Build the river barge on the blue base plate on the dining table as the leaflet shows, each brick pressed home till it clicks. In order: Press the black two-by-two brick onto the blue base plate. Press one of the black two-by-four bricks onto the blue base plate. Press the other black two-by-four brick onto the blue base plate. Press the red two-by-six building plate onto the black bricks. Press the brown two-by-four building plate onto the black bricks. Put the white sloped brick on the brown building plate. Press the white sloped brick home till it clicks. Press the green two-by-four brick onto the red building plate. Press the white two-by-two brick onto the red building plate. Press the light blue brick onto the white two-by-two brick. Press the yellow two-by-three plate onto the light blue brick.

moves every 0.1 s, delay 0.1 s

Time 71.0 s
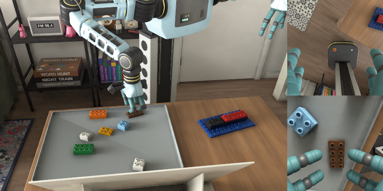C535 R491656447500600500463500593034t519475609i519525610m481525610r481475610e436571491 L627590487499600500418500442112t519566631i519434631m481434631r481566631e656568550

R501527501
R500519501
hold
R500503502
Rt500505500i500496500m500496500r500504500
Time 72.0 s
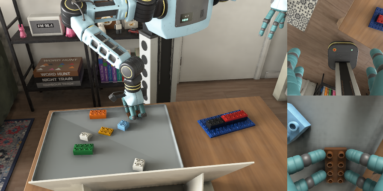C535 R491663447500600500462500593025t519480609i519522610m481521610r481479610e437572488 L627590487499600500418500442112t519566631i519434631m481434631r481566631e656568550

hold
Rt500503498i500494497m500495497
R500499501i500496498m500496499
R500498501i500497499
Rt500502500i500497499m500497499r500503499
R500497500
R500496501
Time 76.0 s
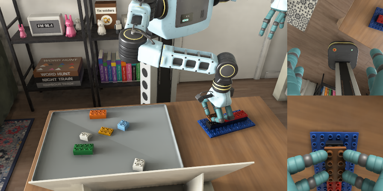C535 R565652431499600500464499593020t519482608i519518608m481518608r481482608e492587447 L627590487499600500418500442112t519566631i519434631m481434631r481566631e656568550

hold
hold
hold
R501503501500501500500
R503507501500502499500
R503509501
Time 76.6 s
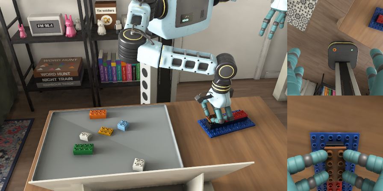C535 R566653430499600500465500594020t519482608i519518608m481518608r481482608e492587447 L627590487499600500418500442112t519566631i519434631m481434631r481566631e656568550

R502508501
R501506501
R501504501
R500503501
hold
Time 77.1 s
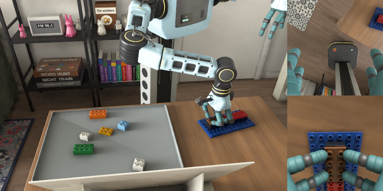C535 R566656430500600500466500594020t519482608i519518608m481518608r481482608e493588448 L627590487499600500418500442112t519566631i519434631m481434631r481566631e656568550

hold
R500505501t500506497i500490495r500510494
R500508501500501501500i500491495m500490493r500509494
R500512501t500505498i500492496m500491494r500508495
R500515501i500493497
R500515501t500504498m500492495r500507496
Ri500493497m500493497r500506497
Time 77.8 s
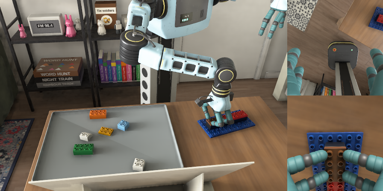C535 R566657430500600500466500594020t519482608i519519607m481518607r481482607e493589448 L627590488499600500418500442112t519566631i519434631m481434631r481566631e656568550

hold
hold
R499506501i500494498m500494498
R499501501t500503499i500495498m500495498r500504498
R499500501t500501500i500498500m500498500r500501500
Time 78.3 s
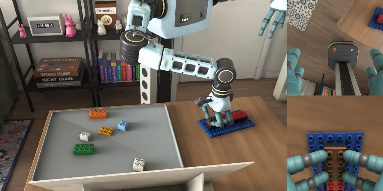C535 R566657431500600500466500594020t519482607i519518607m481518607r481482607e493589448 L627591488499600500418500442112t519566631i519434631m481434631r481566631e656568550

Rt500499500i500501500m500501500r500499500
Rt500496500i500503500m500503500r500496500
Rt500495501i500505501m500505501r500495501
hold
hold
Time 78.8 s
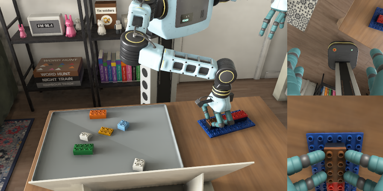C535 R566657430499600500466500594028t519478608i519522608m481522608r481478608e493589448 L627590487499600500418500442112t519566631i519434631m481434631r481566631e656568550

Rt500498501i500502501m500502501r500498501
Rt500498501i500502501m500502501r500498501
Rt500498501m500502501r500498501
Rr500498501
Rt500499501i500501501m500501501
R500499501
R500494501
R500489501
R500480501
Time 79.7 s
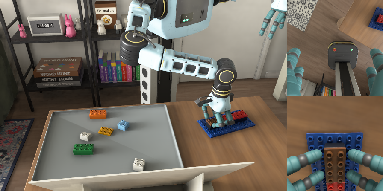C535 R566657431499600500466500594034t519475610i519525610m481525610r481475609e493588448 L627590487499600500418500442112t519566631i519434631m481434631r481566631e656568550

R500475501
R500474501
R500478501
R500485501
hold
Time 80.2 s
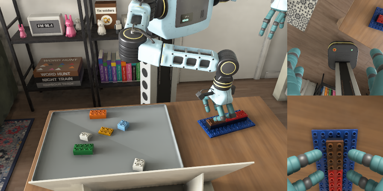C535 R566648431499600500466500594034t519475610i519525610m481525610r481475609e492585447 L627590487499600500418500442112t519566631i519434631m481434631r481566631e656568550

hold
R499499501
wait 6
Rt500498503i500502503m500502503r500498503
Rt500490512i500510512m500511512r500489512
Rt500477519i500525520m500525520r500475520
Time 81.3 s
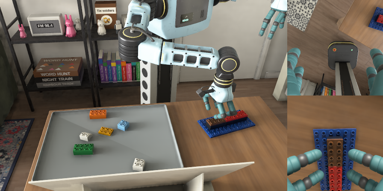C535 R566647431499600500466500594040t519472614i519528613m481528613r481472613e492585447 L627590487499600500418500442112t519566631i519434631m481434631r481566631e656568550

Rt500468518i500534519m500534519r500465519
Rt500470510i500530511m500530511r500470512
Ri500517504m500517504r500483504
Ri500510500m500509500r500491500
hold
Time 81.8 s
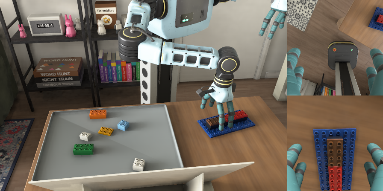C535 R566647431499600500466500594112t519435631i519563632m481563632r481437631e492585447 L627590487499600500418500442112t519566631i519434631m481434631r481566631e656568550

hold
R487499500500506500500t500511500i500489500m500489500r500512500
R474499499500513500500t500512500r500512500
R459498497500522500500i500489500m500489500r500511500e463494507
R449497496500527500500t500510499i500490499m500490499r500510499
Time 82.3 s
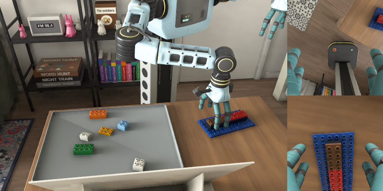C535 R560647430499600500476500597094t519446632i519555632m481555632r481445632e486585448 L627591487499600500418500442112t519566631i519434631m481434631r481566631e656568550

R444497496500530500500t500510499i500490499m500490499r500511499
R442497496500531500500t500511500i500490500m500489500r500511500
R442497496500532500500t500512500i500489500m500488500r500512500
R441497496500532500500t500512500i500488500m500488500r500512500
R441497496501532500500t500512500i500489500m500488500r500512500
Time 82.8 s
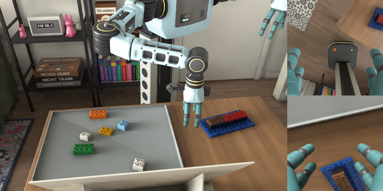C535 R539646428500600500517500598063t519462631i519541631m481540631r481461631e467582455 L627590487499600500418500442112t519566631i519434631m481434631r481566631e656568550

R441497496501532500500t500510500i500488500m500488500r500512500
R442497496501532500500t500505500i500490500m500495500r500505500
R442497496500532501500t500504500i500495500m500495500r500505500
R442497497500532501500i500498499m500497499
R441497497500532501500t500507499i500491498m500489498r500511498
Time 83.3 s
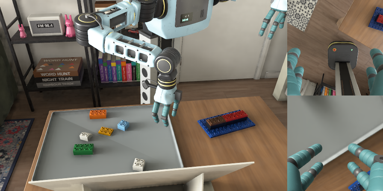C535 R516645426501600500557500582041t519472631i519529631m481529631r481471631e452578466 L627590487499600500418500442112t519566631i519434631m481434631r481566631e656568550

R441497497500531500500t500503499i500495499m500495499r500505499
R441497496500531500500t500499500i500499500m500500501r500499500
R442497496500532500500m500504501r500496501
R442497496500532501500i500503501e481495528
R442497496500532501500
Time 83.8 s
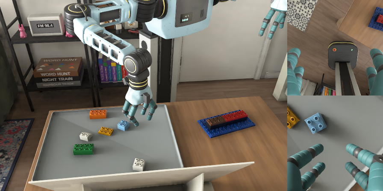C535 R493644424501600500586499551038t519473631i519527631m481527631r481473631e442574479 L627590487499600500418500442112t519566631i519434631m481434631r481566631e656568550

R442497496500532501500
R441497497500532501500
R441497497500532500500
R442497497500532500500
R442497496500531500500
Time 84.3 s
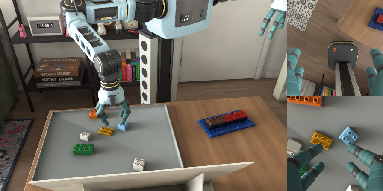C535 R471644422501600500599499511039t519472631i519528631m481528631r481473631e437572489 L627590487499600500418500442112t519566631i519434631m481434631r481566631e656568550

R443499496500531501500
R446503497500530501500e496500511
R459511498500527501500
R474518499500522501500
R487517500500515501500
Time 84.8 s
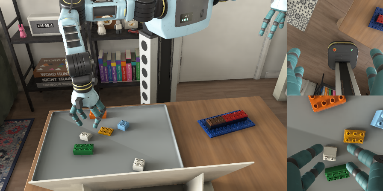C535 R452646420501600500596499473039t519472631i519528631m481528631r481473631e435572492 L627590487499600500418500442112t519566631i519434631m481434631r481566631e656568550

hold
hold
hold
hold
R500499501499500500500
hold
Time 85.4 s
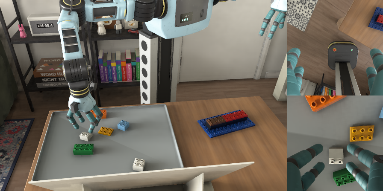C535 R451649420500600500594500466039t519472631i519528631m481528631r481473631e436572492 L627590487499600500418500442112t519566631i519434631m481434631r481566631e656568550

R501503502
R502510502
R503516503
R502518502
R501515502t500511500i500489500m500489500r500505500
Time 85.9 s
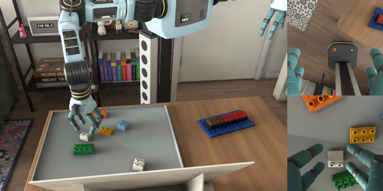C535 R451653420500600500594500466039t519472631i519528631m481528631r481473631e436572491 L627590487499600500418500442112t519566631i519434631m481434631r481566631e656568550

R500509502
R500505502t500505500i500495500m500495500r500505500
Rt500503500i500496500r500502500
Rt500502499i500496498m500495498r500506498
Rt500507497i500490496m500488496r500511496
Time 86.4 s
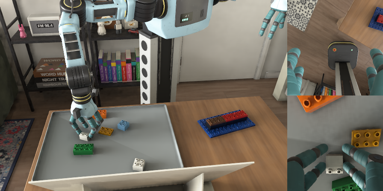C535 R451656420500600500594500466020t519482631i519518631m481522631r481476631e436572490 L627590487499600500418500442112t519566631i519434631m481434631r481566631e656568550

Rt500509496i500485494m500482494r500517494
Rt500508497r500517495
Ri500492497m500483494r500516495
Rt500501500i500497499
Ri500499500
Ri500501500m500484494r500515495
Rt500499501i500501501m500485495r500514496
R501498501i500502500m500486495r500513496
Ri500502501m500487496
Rt500493502i500511504m500497500r500506500
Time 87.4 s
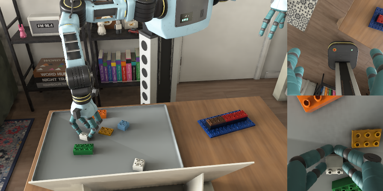C535 R451656420500600500594500466001t519490628i519506626m481520631r481477631e436572490 L627590487499600500418500442112t519566631i519434631m481434631r481566631e656568550

Rt500493502m500496500r500507500
Ri500509504m500495500r500508500
Rt500498501i500504502m500493499r500510499
Rm500492499r500510499
R500497501t500504501i500496501m500495499r500505499
R500488501i500495500m500496499r500503499
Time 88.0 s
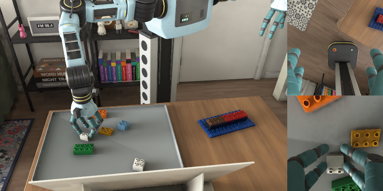C535 R451655420500600500594500466018t519483631i519517631m481522632r481478633e436572490 L627590487499600500418500442112t519566631i519434631m481434631r481566631e656568550

R502477501500499500500t500505500i500494500m500497498
R512466502500490500500t500506500i500494500
R525461503500480500500t500506500i500494500m500497499r500503499e499500503
R541469504500470500500t500505500i500494500m500498499e501503497
R554480504500465500500t500506500i500495500r500503499
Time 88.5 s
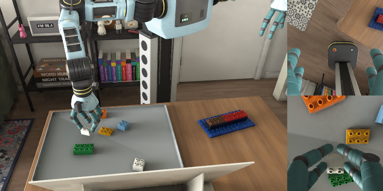C535 R456646421500600499597500477001t519491631i519509631m481523632r481478632e435571492 L627590487500600500418500442112t519566631i519434631m481434631r481566631e656568550

R563490504500463500500t500503498i500496498m500493498r500509497
R566495505500462500500t500505497i500491495m500487496r500515495
R568497506500462500500t500501498i500496497m500493498r500509497
R568497506500462500500m500493498r500508498
R569497506501462499500
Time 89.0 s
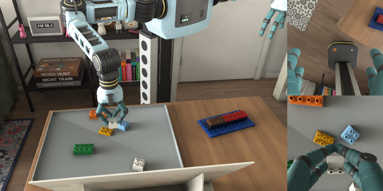C535 R479642422500600499597500526000t519493630i519506631m481523631r481479632e439573484 L627590487500600500418500442112t519566631i519434631m481434631r481566631e656568550

R568497506501462499500
R568497506501462499500
R568497506500462500500
R568497505500462499500
R568497506500462499500
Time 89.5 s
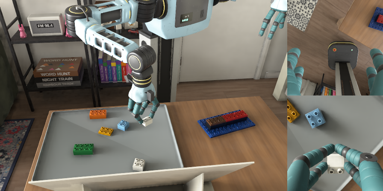C535 R505641424500600501572500570000t519493630i519506630m481523631r481479632e448577470 L627590487500600500418500442112t519566631i519434631m481434631r481566631e656568550

R568497505500462499500
R568497506500462499500e543507463
R569497506500462500500e547507465
R568496506500462500500e551504467
R568496506499462500500e555505470
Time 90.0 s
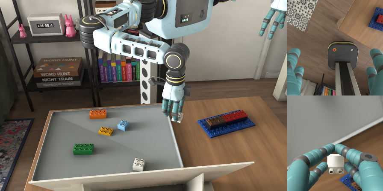C535 R532641426500600501528499596000t519493630i519506630m481523631r481479632e465580456 L627590487500600500418500442112t519566631i519434631m481434631r481566631e656568550

R567497506499462499500e557506474
R563501506499464499500
R556506505500467499500
R540513504500473499500
R523518503500479499500
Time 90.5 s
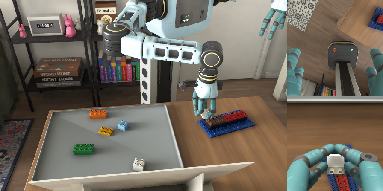C535 R556641427499600501480499598000t519493630i519506630m481523631r481479632e485583448 L627590487500600500418500442112t519566631i519434631m481434631r481566631e656568550

R509516502499487499500
hold
hold
hold
hold
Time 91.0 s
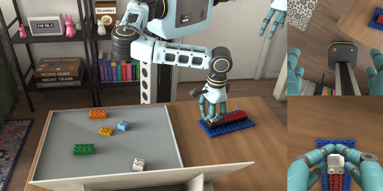C535 R560646428500600500466499594000t519493630i519506630m481523631r481479632e487584448 L627590487499600500418500442112t519566631i519434631m481434631r481566631e656568550

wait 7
R500501501
R499503501500499500500
R499504501
R499505501
R500505501
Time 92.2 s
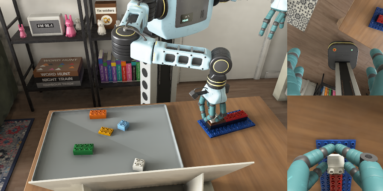C535 R560647428500600500465499594000t519493630i519506630m481523631r481479632e487585448 L627590487499600500418500442112t519566631i519434631m481434631r481566631e656568550

R500504501
R500503501
hold
hold
hold
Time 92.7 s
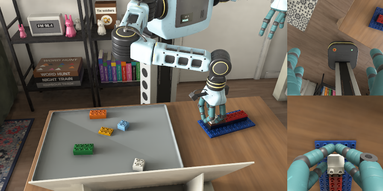C535 R560648428500600501465499594000t519493630i519506630m481523631r481479632e487585448 L627590487499600500418500442112t519566631i519434631m481434631r481566631e656568550

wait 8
R500498500500499500500
R499497500
hold
hold
R500500501
R500502501
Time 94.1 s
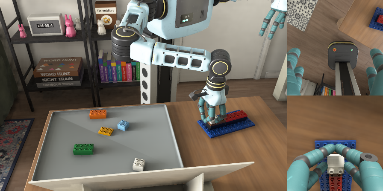C535 R560648427500600501464499593000t519493630i519506630m481523631r481479632e486585448 L627590487499600500418500442112t519566631i519434631m481434631r481566631e656568550

hold
hold
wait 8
R500498501500499500500
R500497501500498500500
hold
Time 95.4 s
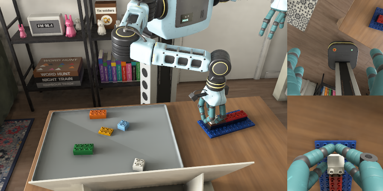C535 R560648427500600501463499593000t519493630i519506630m481523631r481479632e486585448 L627590487499600500418500442112t519566631i519434631m481434631r481566631e656568550

hold
R499500501500499500500
R499502501
hold
hold
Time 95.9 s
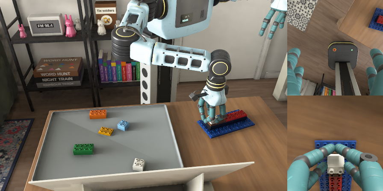C535 R560648427500600501462499593000t519493630i519506630m481523631r481479632e486585448 L627590487499600500418500442112t519566631i519434631m481434631r481566631e656568550

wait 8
R500503501500499500500
R500505500499498500500
R500507500
R499508500
R499507501500499501500
hold
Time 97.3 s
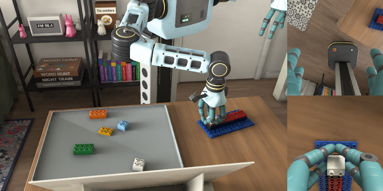C535 R560650427500600500461500592000t519493630i519506630m481523631r481480631e486586448 L627590487499600500418500442112t519566631i519434631m481434631r481566631e656568550

hold
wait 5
R500500501t500501500i500498499r500507498
R500497501t500493501i500507500m500497499r500501499
R500491501t500483501i500517501m500503500r500495500
R500485501t500479501i500522501m500506500r500492500
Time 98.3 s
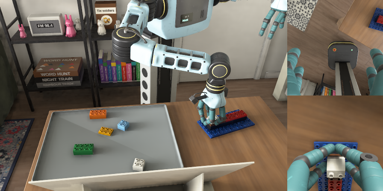C535 R560650427500600501460499592002t519490631i519509630m481523631r481479631e487586448 L627590487499600500418500442112t519566631i519434631m481434631r481566631e656568550

R500485501t500484500m500506500r500492500
Rr500495500
Rm500502500
hold
hold
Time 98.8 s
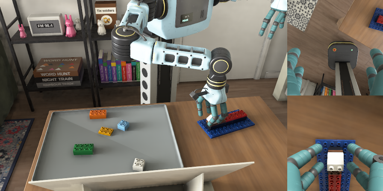C535 R560646427499600501460499592042t519471631i519529631m481529631r481471632e487585448 L627590487499600500418500442112t519566631i519434631m481434631r481566631e656568550

R499496501500502500500
R499494501500503499500
R499498501
R499503501
R500507501
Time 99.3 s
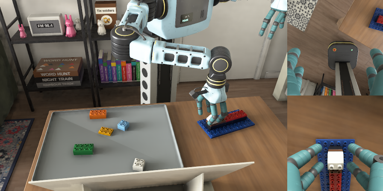C535 R560646427500600501462499593042t519471631i519529631m481529631r481471632e486584448 L627590487499600500418500442112t519566631i519434631m481434631r481566631e656568550

R500507501
R500505501
hold
hold
Rt500506500i500494500m500494500r500507500
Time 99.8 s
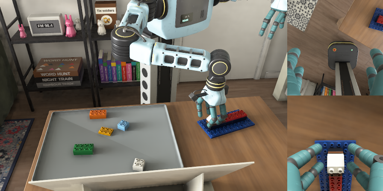C535 R560648427500600501462499593042t519471631i519529631m481529631r481471632e486585448 L627590487499600500418500442112t519566631i519434631m481434631r481566631e656568550

Rt500503499i500497499m500498499r500503499
Rt500506499i500490498m500490498r500510498
Rt500505500i500494500m500495500r500506500
hold
Rt500504501i500497501m500502501r500498501
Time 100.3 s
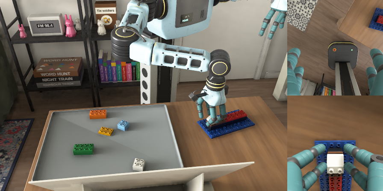C535 R560648427500600501462499593026t519478631i519521631m481523631r481478631e486585448 L627590487499600500418500442112t519566631i519434631m481434631r481566631e656568550

Rt500505500i500496500r500498500
Rt500504499i500493498m500492498r500509498
Rt500510496i500484494m500481494r500520493
Rt500513494i500480491m500475491r500526490
Rt500511496i500484493r500524491
